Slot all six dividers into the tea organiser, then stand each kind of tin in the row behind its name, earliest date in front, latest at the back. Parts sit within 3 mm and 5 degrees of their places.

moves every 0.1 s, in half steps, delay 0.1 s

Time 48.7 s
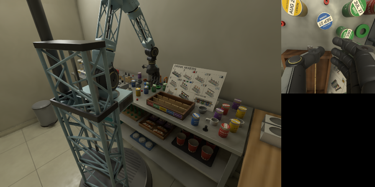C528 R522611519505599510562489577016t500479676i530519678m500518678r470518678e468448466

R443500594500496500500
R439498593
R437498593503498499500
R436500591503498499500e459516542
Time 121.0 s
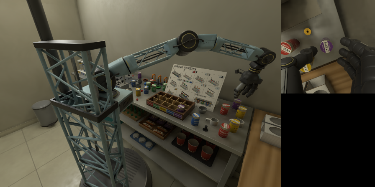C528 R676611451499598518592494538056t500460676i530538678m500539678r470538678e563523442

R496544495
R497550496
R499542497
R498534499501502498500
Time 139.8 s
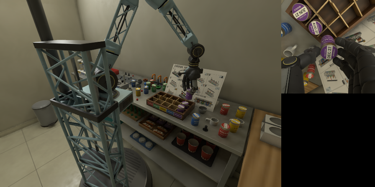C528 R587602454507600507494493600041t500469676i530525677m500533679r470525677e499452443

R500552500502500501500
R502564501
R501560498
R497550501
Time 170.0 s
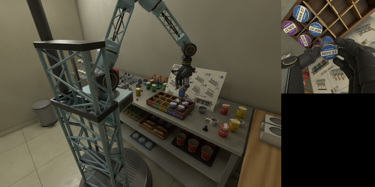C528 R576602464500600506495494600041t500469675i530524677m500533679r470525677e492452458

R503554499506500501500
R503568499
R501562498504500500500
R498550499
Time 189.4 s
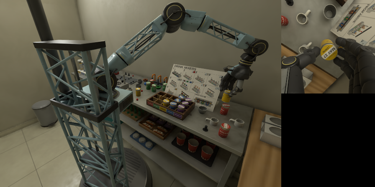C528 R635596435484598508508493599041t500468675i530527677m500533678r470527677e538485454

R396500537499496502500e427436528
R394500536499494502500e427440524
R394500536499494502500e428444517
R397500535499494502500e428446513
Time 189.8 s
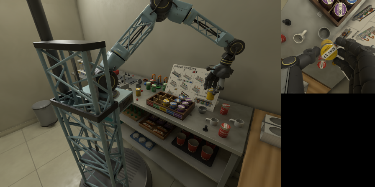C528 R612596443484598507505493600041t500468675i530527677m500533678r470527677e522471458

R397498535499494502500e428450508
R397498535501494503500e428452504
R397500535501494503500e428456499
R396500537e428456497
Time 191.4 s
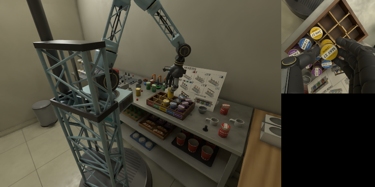C528 R555602463483598506495493600041t500468675i530527677m500533678r470527677e488451457

R503566499
R502562501503500499500
R500552500
R500540500501500498500
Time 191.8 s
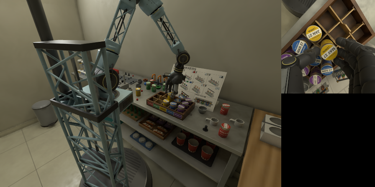C528 R555616463483598508496491599041t500468675i530527677m500533678r470527677e497456461

R498530499
R498522499
R500512500
hold
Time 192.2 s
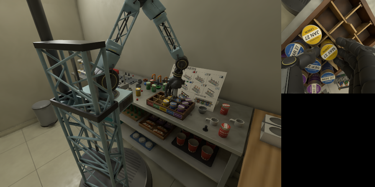C528 R555622463484598509496491599041t500468675i530527677m500533678r470527677e501458462

hold
hold
Rt500503500m500494499
Rt500501500m500498500
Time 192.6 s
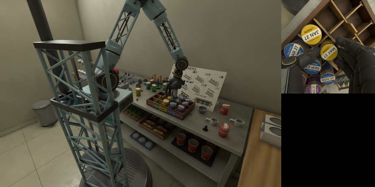C528 R555622463484598509496491599041t500468675i530527677m500533678r470527677e501458462

R499500502t500499500m500501500
Ri500501500r500501500
Rt500499500i500502500m500501500r500502500
Rt500499500m500501500
Rt500497500i500504500m500503500r500504500
Rt500492500i500509500m500506500r500509500
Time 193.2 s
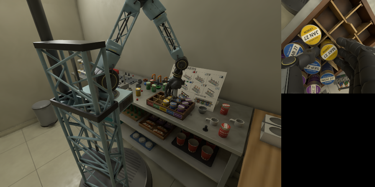C528 R555622463484598509496491599046t500466675i530529677m500536679r470529677e500458462

Rt500493500i500509500m500505499
Ri500507501m500502500r500507501
Rm500499500
hold
hold
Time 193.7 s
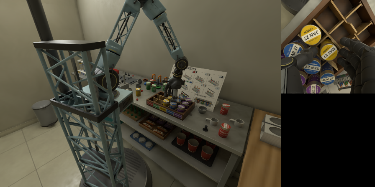C528 R555622463484598509496491599055t500460675i530538678m500539678r470538678e500458462

hold
R502500501
R501500503
R499494502
R496470503
R492446507e454472488
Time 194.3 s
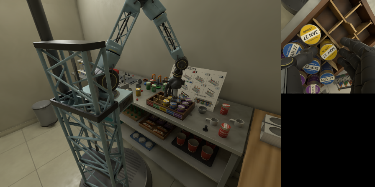C528 R555621464484598509496491599055t500460675i530538678m500539678r470538678e499457462

R468442524501500498500e433464486
R441452542499500497500
R423470555498500495500
R417484561498500495500
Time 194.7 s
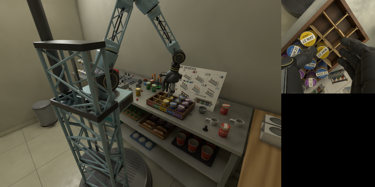C528 R547610470486599509496491599055t500460675i530538678m500539678r470538678e483449458

R415494565498500495500
R417498566500500496500
R415500565500500496500
R415500565500500496500
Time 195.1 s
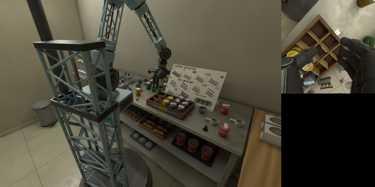C528 R529608484491599508496492600055t500460675i530538678m500539678r470538678e470445455

R415498565501500494500e447490498
R415498565499500493500
R413500566498500495500
R415502565500500496500
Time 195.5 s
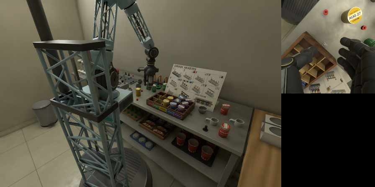C528 R510608498496600507495493600055t500460675i530538678m500539678r470538678e459443456

R424504558500500496500
R432506550500500496500
R448510541
R463514528
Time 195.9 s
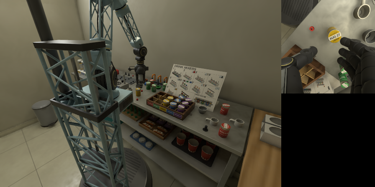C528 R495609510500600506495494600055t500460675i530538678m500539678r470538678e452444459

R481510515
R493502505
hold
hold
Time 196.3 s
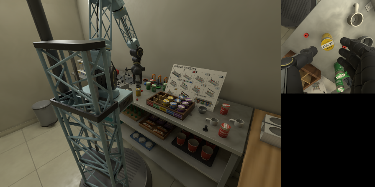C528 R491611513500600506495494600055t500460675i530538678m500538678r470538678e452444460

R503522499
R503542499
R502550501
R500542500
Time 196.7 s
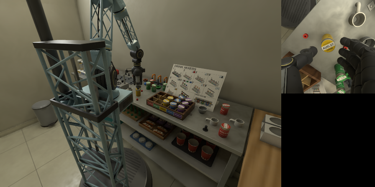C528 R492617513499600506495494600055t500460675i530538678m500538678r470538678e455447467

R501532498
R502526501
R500514500
hold
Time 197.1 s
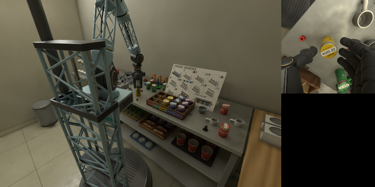C528 R492624513499600506495494600055t500460675i530538678m500538678r470538678e458450473

hold
R500500500
Rt500501501i500498500m500498500r500498500
Rt500504501i500494500m500494500r500494500
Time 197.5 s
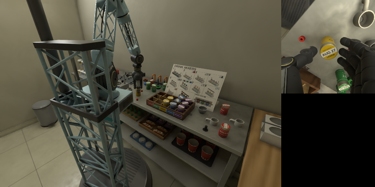C528 R492624513499600506495494600055t500460675i530538678m500538678r470538678e458450473

Rt500508501i500491500m500491500r500491500
Rt500511500i500489500m500489500r500489500
Rt500507500i500495500m500494500r500495500
Rt500500499i500495500m500500499r500495500
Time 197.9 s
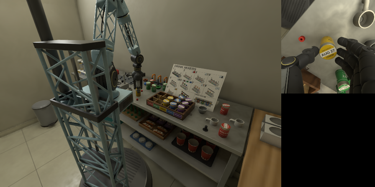C528 R492624513499600506495494600042t500466676i530528678m500531679r470528678e458450472

Rt500503499i500500499m500496499r500500499
Rt500507498i500499499m500494498r500499499
R500494500t500508498i500499499r500499499e489498499
R500472500m500494499
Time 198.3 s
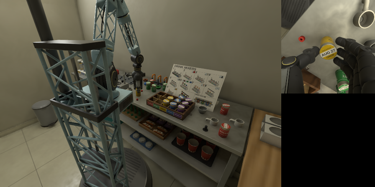C528 R492624512499600506495494600041t500467676i530526677m500532678r470527677e458450472

R500446500m500493499
R505420494i500499500r500499500
R517406489m500492498
R540412478
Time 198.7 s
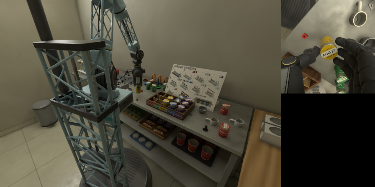C528 R492611512499600507495493600041t500468676i530526677m500533679r470526677e452443457

R564428467
R583454459
R593474453
R597490451
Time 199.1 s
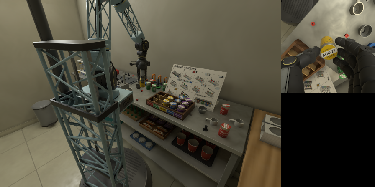C528 R507597505499600507495493600041t500468676i530525677m500533679r470525677e455440446

R598498449
R598500449e529510526
R600500450e532512530
R597500451e538514531
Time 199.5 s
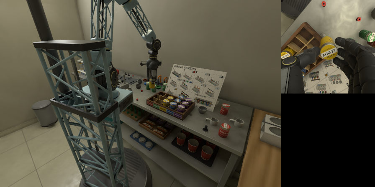C528 R528596494499600507495493600041t500468676i530525677m500533679r470525677e462442451

R598500449e544514529
R598502449e549516527
R595504450501500498500e553520527
R589508453
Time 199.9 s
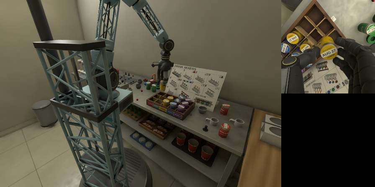C528 R549597483498600507495493600041t500468676i530525677m500533679r470525677e473446457

R579512459
R557520471
R537526481
R518518491
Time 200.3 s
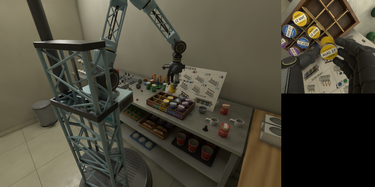C528 R564600475498600507495493600041t500468676i530525677m500533679r470525677e483450461

R506506496500500500500
hold
hold
hold
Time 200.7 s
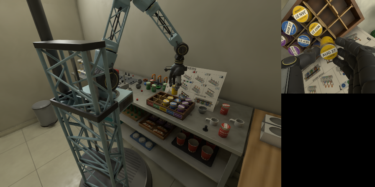C528 R565602474498600507495493600041t500468676i530525677m500533679r470525677e484451462

hold
R500526500503500499500
R502554501506500501500
R504566500
R503562499504500502500
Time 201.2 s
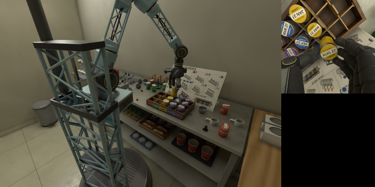C528 R565609475498600509495490599041t500468676i530525677m500533679r470525677e491454464

R497550501m500491498e537524516
R498540499e524518514
R498530499
R501522498
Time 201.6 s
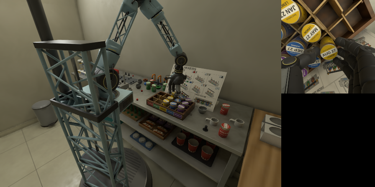C528 R565620475497599510495489599041t500468676i530525677m500532679r470525677e498459467

R501512498
hold
hold
hold
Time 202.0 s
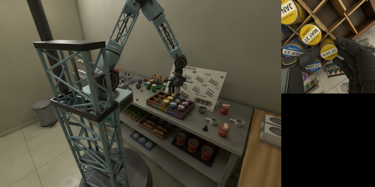C528 R565622474497599510495489599041t500468675i530525677m500532679r470525677e499459467

Rt500504499m500493498
R499500502t500501500m500498500
Rt500499500m500501500
Ri500501500r500501500
Rt500499500i500502500m500501500r500502500
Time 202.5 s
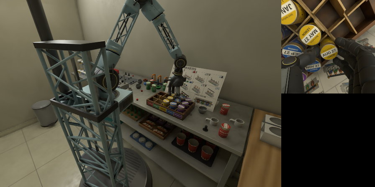C528 R565622474498599511495489599044t500467676i530526677m500535679r470526677e499459467

Rt500499500
Rt500496500i500504500m500503500r500504500
Rt500493500i500509500m500506499r500509500
Ri500510500m500505499r500510500
Rm500502499
Ri500504501m500499500r500504501
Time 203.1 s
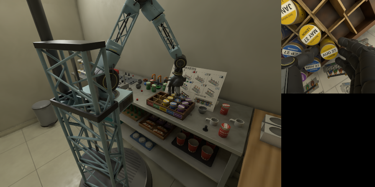C528 R565622475498599511495489599055t500461676i530535677m500539678r470535677e499459467

hold
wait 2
R501500503
hold
R499494502
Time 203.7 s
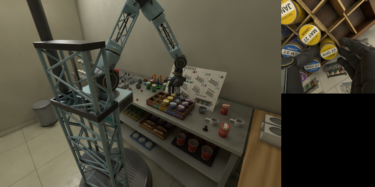C528 R565622475497599511495489599055t500460676i530538678m500538678r470538678e499460467

R498468499
R498436499
R496410498
R490396497e428456461
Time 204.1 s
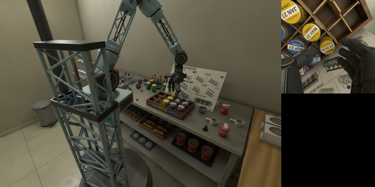C528 R565610475498599511495489599055t500460676i530538678m500538678r470538678e491454463

R480392499500502500500e420454455
R470394502500504500500
R451412504500506500500
R431432508500510500500
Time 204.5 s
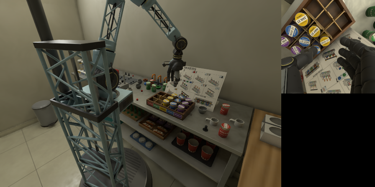C528 R559588475499599512498488599055t500460676i530538678m500538678r470538678e473444450

R418460524499512497500
R416484545499514497500
R440498575499514497500
R475500597501514498500
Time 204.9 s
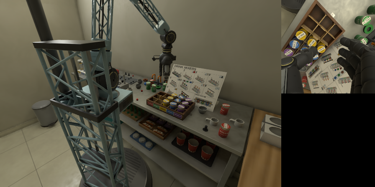C528 R543583484503599511507489599055t500460676i530538678m500538678r470538678e461439439

R505500610501512498500
R520500611501512498500
R528500608501514498500e510526586
R533500607501514498500e511530589
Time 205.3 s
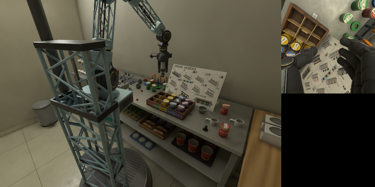C528 R546583508505599510517489598055t500460676i530538678m500538678r470538678e463443454

R536510606502512496500e513534590
R537524600502512496500
R532550588502514496500
R526574572502514496500
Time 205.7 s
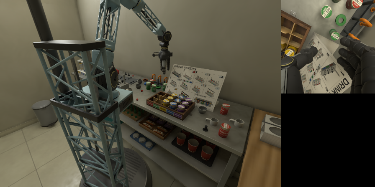C528 R553588529508599509527489596055t500460676i530538678m500538678r470538678e466452474

R518586549502510496500
R511590528502506496500
R505578512
R503562504
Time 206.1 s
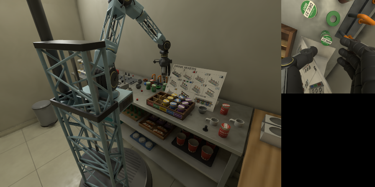C528 R556607537510599509532488594055t500460676i530538678m500538678r470538678e472461488

R501536498
hold
hold
hold
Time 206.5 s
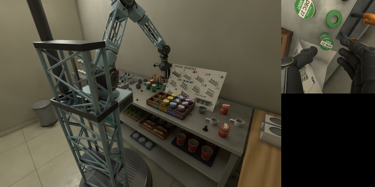C528 R556611537511599510532487594055t500460676i530538678m500538678r470538678e474463490

R503490499500498500500
R505484498500496500500
R506496496500494500500
R503514499500492500500e508506506
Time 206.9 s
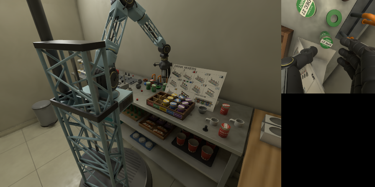C528 R557609536511599510529487595055t500460676i530538678m500538678r470538678e475462488

R502514501
hold
hold
hold
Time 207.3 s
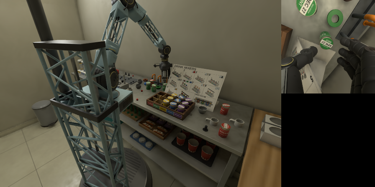C528 R557611537510599510527487596055t500460676i530538678m500538678r470538678e476463489

R501522498
R501544498
R501550498
R500542500
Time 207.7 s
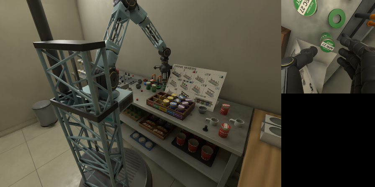C528 R557619536510599510527488596055t500460676i530538678m500538678r470538678e479466492

R500534500
R500526500
R500514500
hold
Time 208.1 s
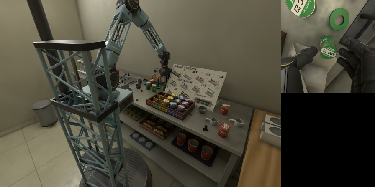C528 R557624536510599510527488595055t500460676i530538678m500538678r470538678e482469494

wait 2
Rt500501500i500498500m500498500r500498500
Rt500505500i500494500m500494500r500494500
Rt500508500i500491500m500491500r500491500
Rt500511500i500489500m500489500r500489500
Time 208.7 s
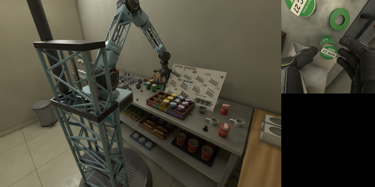C528 R557624536510599510527487595049t500462676i530534678m500535678r470534678e482469494

Rt500510500i500495500m500495500r500495500
Rt500501500i500499500m500498500r500499500
Rt500502499i500500499m500496498r500500499
Rt500504498i500498499m500493498r500498499
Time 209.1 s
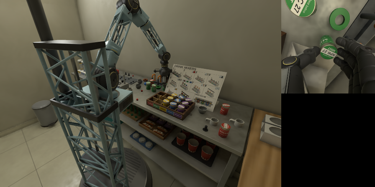C528 R557624536510599510527487595042t500467676i530528678m500533679r470528678e482468494

R500496500t500506498
R500472500t500507499i500498500r500498500
R500444500t500507499m500493499r500498500
R498416499e460464468
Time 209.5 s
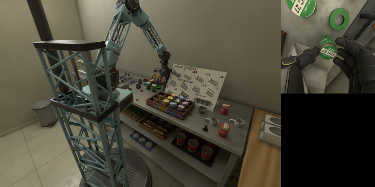C528 R557620536510599510527487596041t500467676i530526677m500532679r470526677e479466492

R497398496i500498499m500491498e453458460
R495390493e455456452
R494390486500498500500e458456445
R490394475500494500500
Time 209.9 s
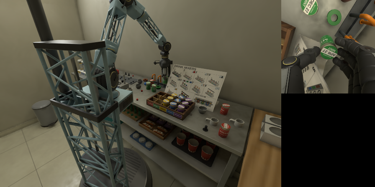C528 R556599535511599511527487595041t500468676i530524677m500533679r470524677e470456481

R482404460499492502500
R469438433497490501500
R460474412498488499500
R454494400500488500500
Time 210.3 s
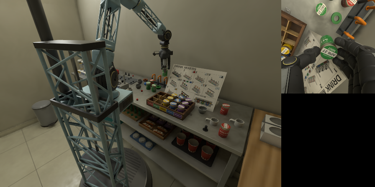C528 R551582524510599511520487597041t500468676i530524677m500533679r470524677e463446463

R453500398499488502500
R455502399499488502500
R455502399497488501500
R460500394497488501500
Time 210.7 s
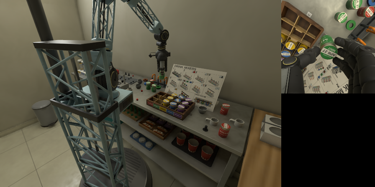C528 R542582503509599513511486598041t500468676i530524677m500533679r470524677e459440442

R464500394497488501500
R474500392499490502500
R481504392499490502500
R489520398497488501500
